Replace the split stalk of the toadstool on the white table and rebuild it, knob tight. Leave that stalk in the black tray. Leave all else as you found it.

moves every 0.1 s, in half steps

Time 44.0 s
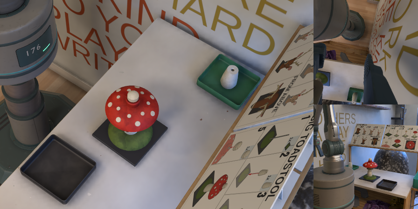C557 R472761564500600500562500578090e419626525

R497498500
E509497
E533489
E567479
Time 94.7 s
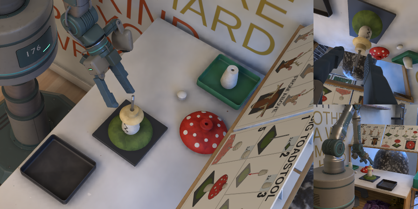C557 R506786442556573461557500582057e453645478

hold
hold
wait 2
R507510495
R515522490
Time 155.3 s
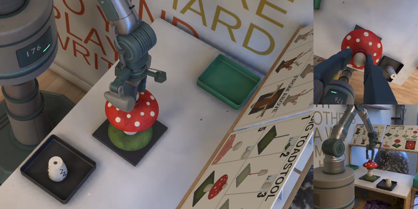C557 R506779430500600500456500410042e453647473

R500498500500492500500
R504496498500452500500
R510496493500406500500
R514496498499384498500
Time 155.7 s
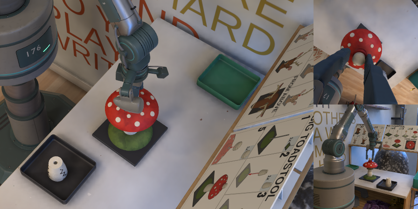C557 R508779429499600500490500401042e453647473

R517496504500378498500
R515496510500378500500
R514496513500380500500
R511498516501380498500
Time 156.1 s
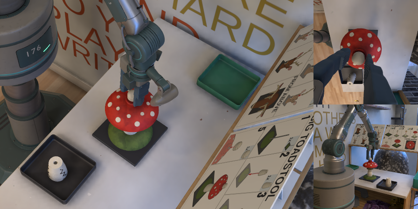C557 R511779430499600500571500430042e455648473

R507498518501378499500
R503498519499378498500
R501496521499380498500
R496496521500380500500
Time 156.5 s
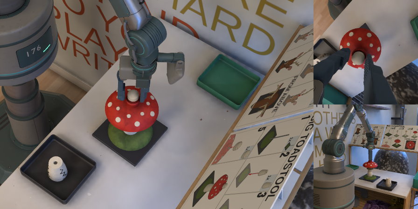C557 R513778434500600499599500512042e455647476

R490498519502380500500
R486498516502380501500
R484498514500380500500
R482498510500378500500
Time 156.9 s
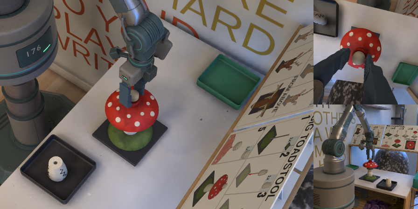C557 R510778437500600500553500585042e454646477

R479498508500378500500
R478498504502380499500
R480498498500380500500
R479498492500378500500
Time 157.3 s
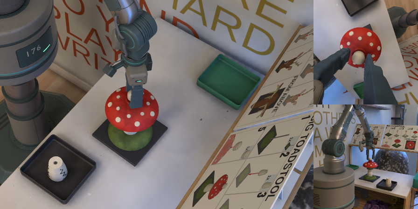C557 R506778438500600500467500594042e452644478

R481498489500378500500
R485498486500380500500
R490498484499380499500
R494496483499378498500
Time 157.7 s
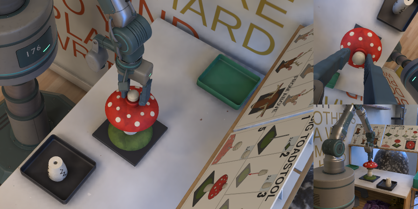C557 R503779435500600500405500533042e451644476

R496496482500378500500
R504498483500380500500
R509498489498388500478
R508498494498428499500
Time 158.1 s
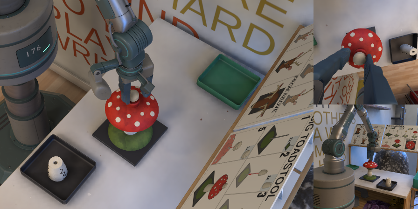C557 R504778431500600500414500448042e451646474

hold
hold
R500498503501508498500
R497498508501550498500
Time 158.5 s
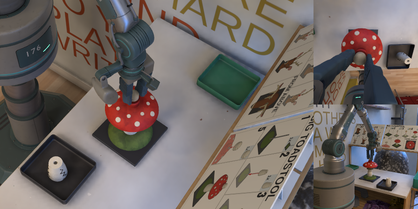C557 R505778431499600500420500440030e452646474

R495498514500596500500
R497498517500618500500
R499498516500622500500
R503498516500624500500
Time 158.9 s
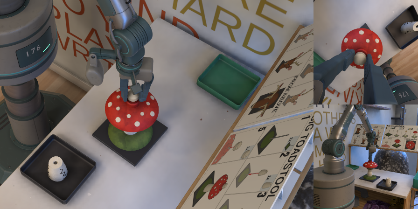C557 R504779434500600500401500513030e451645476

R506498515500624500500
R509498514502624499500
R512498511502622499500
R514498508501622499500
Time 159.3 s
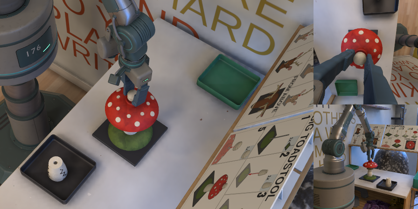C557 R506779437500600500449500586030e452645477

R516498505501622498500
R516498501501624498500
R516498497500624500500
R513498494500622500500
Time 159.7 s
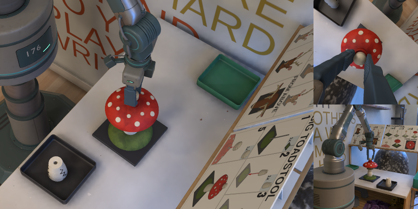C557 R509779437499600500535500594030e454646477

R512498491499622498500
R509498489499622498500
R507498487499622499500
R504498486498622499500
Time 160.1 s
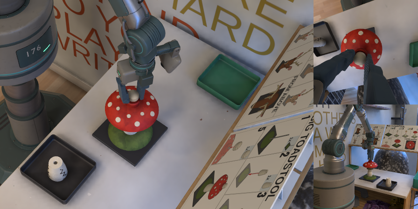C557 R511779435499600501595500530030e455647475

R498498485498622499500
R495498486498620500500
R492498487498620500500
R489498489498620501500
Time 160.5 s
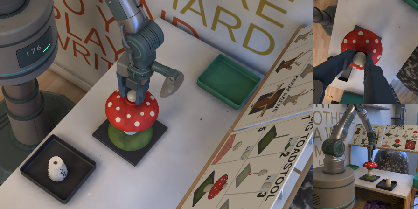C557 R511779431500600501583500444030e455648474

R487498492499620503500
R486498495500620503500
R483498497499622502500
R483498501499622502500
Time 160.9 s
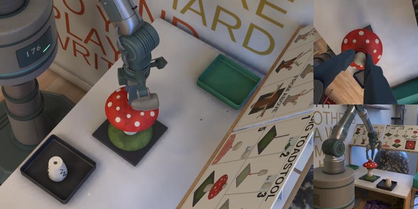C557 R508779430501600500508500400030e453647473

R484498505500612502500
R490498503500570502500
R497498503501526502500
hold
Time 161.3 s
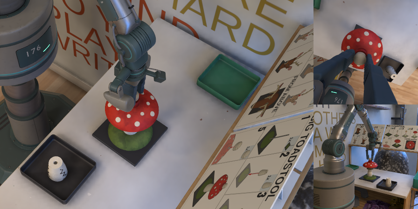C557 R506779430500600500456500410030e453647473

hold
R498498501500500500512
hold
hold
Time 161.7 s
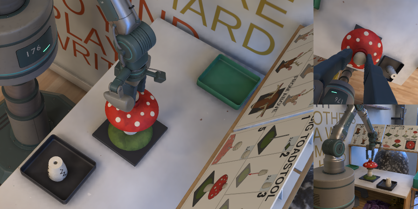C557 R506779430500600500456500410043e453647473

R499496503
R501496502500492500500
R505496497500450500500
R513498494499406498500
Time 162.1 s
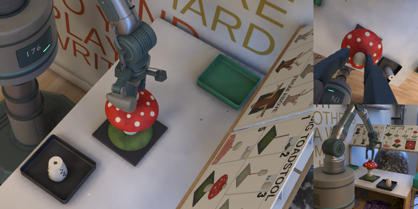C557 R507779430500600500470500405043e453647473

R516498497499384498500
R516498502500380500500
R515496508500378500500
R514498513501378498500
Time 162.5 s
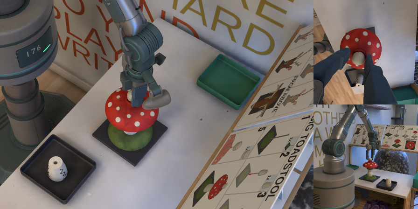C557 R510779430499600500554500416043e455648473

R511498516501380498500
R507498518500380500500
R503496519500378500500
R501496521501378497500
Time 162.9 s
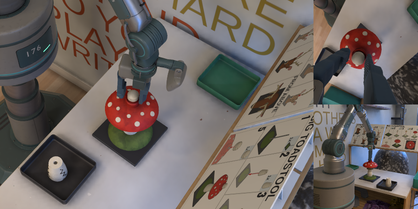C557 R513779433499600500599501490043e456648475

R494498521502380498500
R490498519500380500500
R486498516500380500500
R484498514500380500500
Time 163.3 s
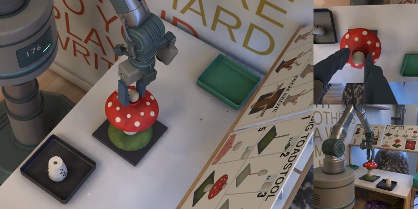C557 R511779437500600500570500571043e455646477

R482498510500380500500
R481498507500378500500
R478498504500378500500
R478498499500380500500
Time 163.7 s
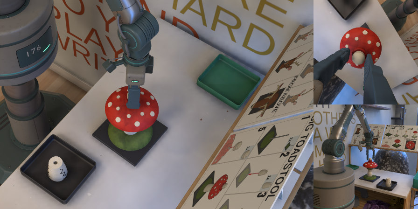C557 R507779438500600500488500599043e453645478

R479498494500380500500
R482498490500378500500
R485496486500378500500
R489496483500380500500
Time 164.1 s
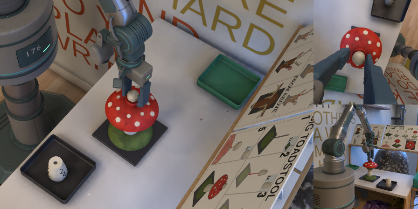C557 R504779436500600500415500552043e451644477

R493498481500380500500
R498498482500380500500
R504498485498378500500
R509498489498386500477
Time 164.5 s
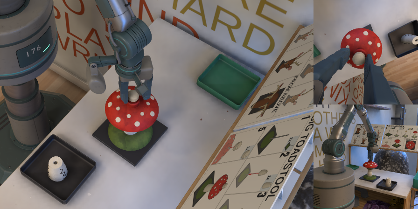C557 R504779432500600500406500466043e451645474

R508498494500428500500
hold
R500496503500498497500
R500496503
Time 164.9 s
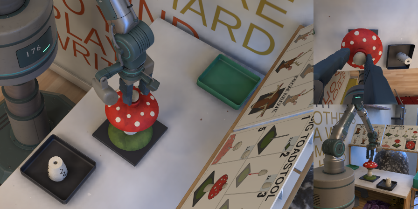C557 R505779431500600500421500439043e452646474

hold
hold
hold
R498498503500508500500
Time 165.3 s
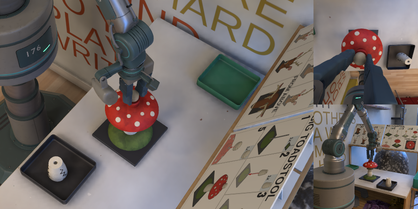C557 R505779431500600500421500439031e452646474

R496498509500550500500
R495498514500596500500
R495498518500616500500
R499498518502620501500
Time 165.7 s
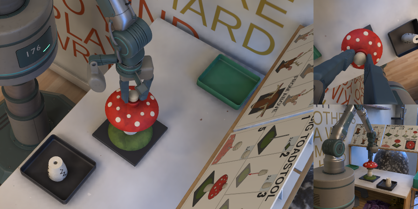C557 R504779433500600499400500491030e451645475

R503498518502622500500
R507498517502622500500
R510498515502622499500
R513498513502622499500
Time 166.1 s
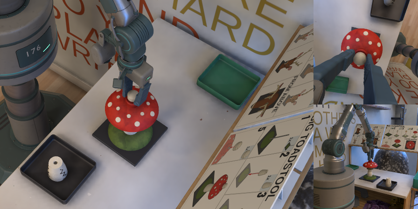C557 R505779436500600499431500573030e452645477

R516498509503622500500
R516498505503622499500
R516498501503622499500
R516498497500622500500
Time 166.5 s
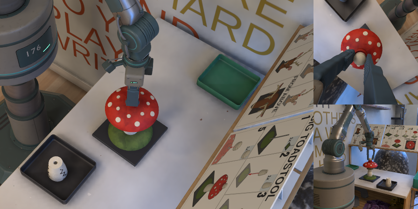C557 R508779437499600500514500599030e453645477

R515498494500622500500
R513498490499620498500
R511498488499620498500
R508498486499622499500
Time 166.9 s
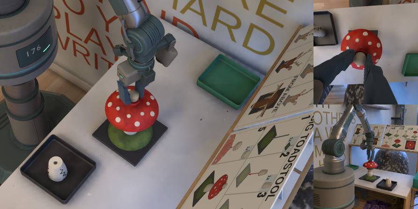C557 R511779436499600501586501551030e455647476

R505498484498622499500
R501498484498622499500
R495498484498622500500
R492498485498622500500
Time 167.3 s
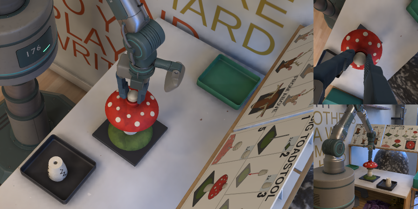C557 R511779432500600501593500464030e455648474

R489498487498620501500
R486498490498620501500
R484498493499622501500
R483498497499622502500
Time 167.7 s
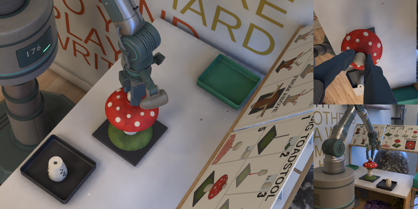C557 R509779430501600500530500405030e454648473

R483498501499620502500
R484498505500612502500
R488498504500570502500
R495498504501526502500
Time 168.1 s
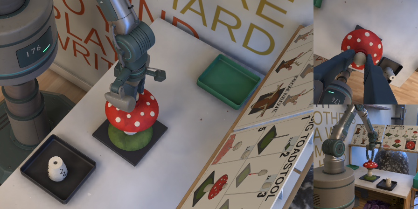C557 R506779430501600500458500409030e452646473

hold
hold
R498498501501500502512
hold
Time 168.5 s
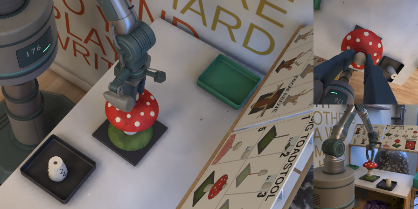C557 R506779430500600500456500410030e453647473

hold
hold
R499498503500492500500
R505498497499450498500
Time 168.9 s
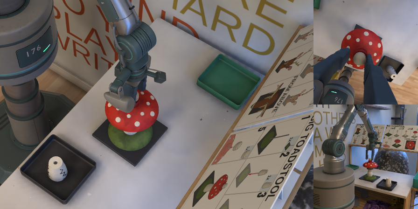C557 R506779430500600500458500409043e453647473

R512496492499406498500
R516498497500384500500
R516498502500378500500
R515498510500378498500
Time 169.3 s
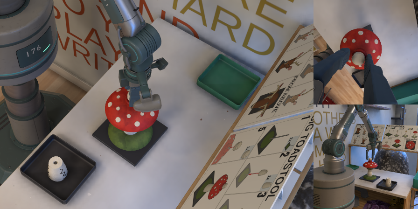C557 R509779429500600500534500406043e455648473

R514496514501380498500
R511496516500380500500
R509496517500378500500
R505498518501378497500
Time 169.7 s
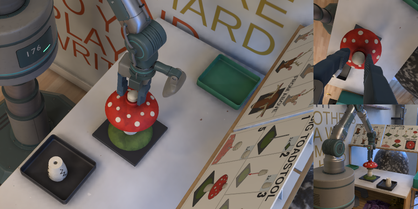C557 R512779432499600500595501468043e456648474

R501498521501380497500
R494498521500380500500
R490498519500380500500
R486498516500380500500
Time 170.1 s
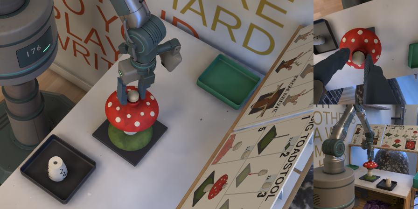C557 R512779436500600500584500554043e455647476

R483498515500378500500
R480498511501378499500
R481496507502380499500
R479498501500380500500
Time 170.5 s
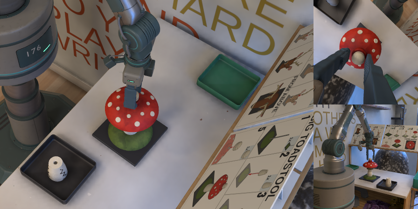C557 R508779438500600500511500599043e453645477

R479498496500380500500
R479498494500378500500
R482498490500378500500
R485498486498380499500
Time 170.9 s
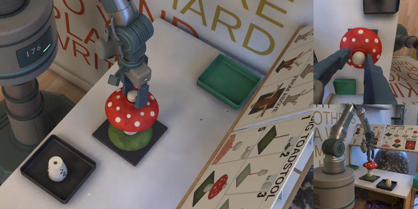C557 R505779437500600501429500570043e452644477

R487498484499380499500
R492496484500378500500
R498496482500378500500
R506498483498380500500
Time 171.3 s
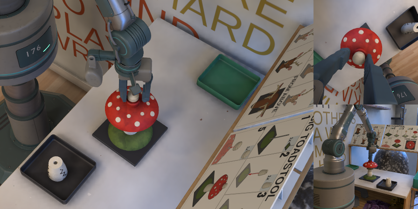C557 R503779433500600501401500488043e451645475

R509498489498388500477
R508498496498428499500
hold
hold
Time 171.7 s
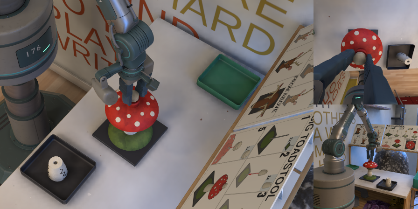C557 R505779431499600500421499438031e452646474

R500498503501508498500
R497498508501550498500
R495498514501596498500
R497498517500620500500
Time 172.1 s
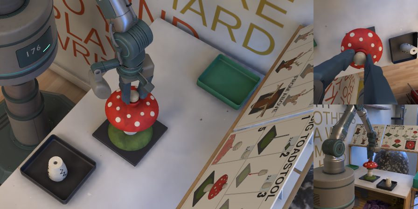C557 R504779432500600500405500469031e452645475

R501498517500622500500
R503498516500622500500
R506498515500622500500
R510498513502622499500
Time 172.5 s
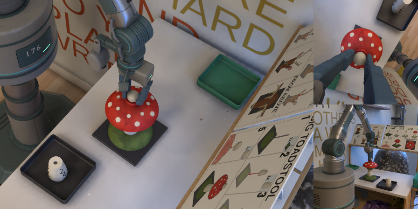C557 R504779436499600499417500555031e452645476

R512498511502622499500
R514498508501622499500
R516498505501622498500
R516498501500622500500
